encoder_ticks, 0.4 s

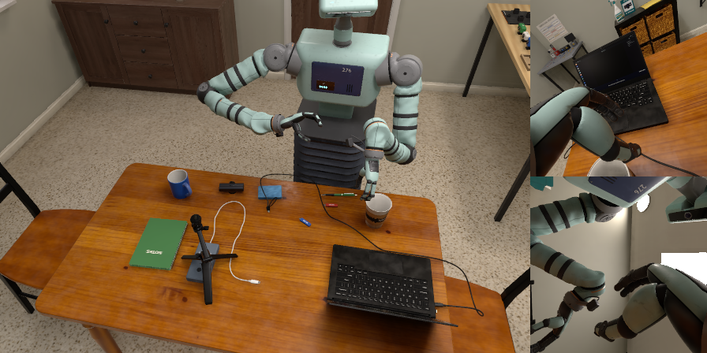R joints 33 65 -48 133 5 25 4, 337 -33 321, 48 84 -24, -48 48 73, 52, tips 13 7 105, 18 72 105, 3 72 105. L joints 25 13 -14 129 50 -135 105, 459 156 199, 13 -27 -95, -90 -44 0, 46, tips 13 -10 105, 18 -68 106, 4 -69 105. Torso joints 265. Base. Camera 1406 141 1151, -68 -23 -69, -28 96 -4
2427,2783,1498,3565,2108,2330,2093,52,13,7,105,18,72,105,3,72,105,2335,2192,1887,3512,2618,508,3243,46,13,-10,105,18,-68,106,4,-69,105,265,0,0,2048

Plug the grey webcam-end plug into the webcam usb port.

2429,2783,1497,3564,2108,2328,2094,52,13,7,105,18,72,105,4,73,105,2334,2192,1888,3512,2618,509,3242,46,12,-10,104,18,-68,106,4,-69,105,265,-20,-117,2012
